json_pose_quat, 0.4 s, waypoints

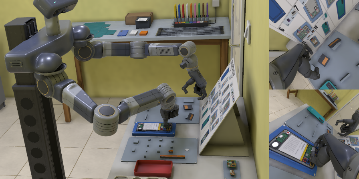R 507 -13 18, 0 2 -100, 1 100 2, 6, tips 18 31 107, 18 61 109, 6 43 69, -10 41 61, -21 40 55. L 613 196 59, -38 6 -92, -89 24 39, 35, tips 15 -12 111, 15 -82 113, 6 -43 74, -10 -40 66, -22 -39 60. Base. Camera 700 -1602 895, -19 90 -40, 98 17 -8
{"right": {"position": [0.507, -0.013, 0.018], "rotation": [0.002, -0.004, -1.000, -0.008], "gripper": 0.006, "thumb": [0.018, 0.031, 0.107], "index": [0.018, 0.061, 0.109], "middle": [0.006, 0.043, 0.069], "ring": [-0.010, 0.041, 0.061], "little": [-0.021, 0.040, 0.055]}, "left": {"position": [0.613, 0.196, 0.059], "rotation": [0.135, 0.599, -0.776, -0.145], "gripper": 0.035, "thumb": [0.015, -0.012, 0.111], "index": [0.015, -0.082, 0.113], "middle": [0.006, -0.043, 0.074], "ring": [-0.010, -0.040, 0.066], "little": [-0.022, -0.039, 0.060]}, "base": [0.000, 0.000, 0.000]}

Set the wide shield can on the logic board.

{"right": {"position": [0.509, -0.013, 0.017], "rotation": [0.007, -0.004, -1.000, -0.007], "gripper": 0.000, "thumb": [0.017, 0.033, 0.106], "index": [0.018, 0.057, 0.107], "little": [-0.021, 0.039, 0.056]}, "left": {"gripper": 0.036, "thumb": [0.015, -0.012, 0.112], "middle": [0.006, -0.044, 0.074], "ring": [-0.010, -0.040, 0.067]}}
